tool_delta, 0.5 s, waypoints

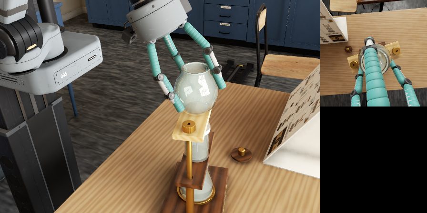R 55 334 598, 43 89 -17, 12 -24 -96, 90. Camera 638, -3 52 85, 100 6 0

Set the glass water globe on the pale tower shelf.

R499499501500500500522
